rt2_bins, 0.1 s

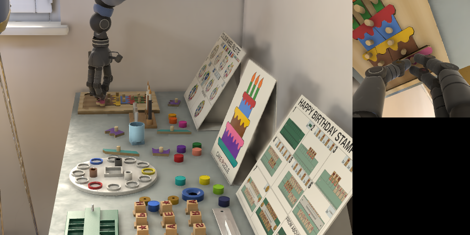R 472 240 54, -1 3 -100, -61 -79 -2, 0, tips 0 -12 177, 15 14 178, -15 6 177. Camera 292 -1867 648, 21 93 -31, 98 -21 2

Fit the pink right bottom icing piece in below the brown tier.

0 128 128 128 128 128 128 255 128 128 128 128 128 128 128 128 128
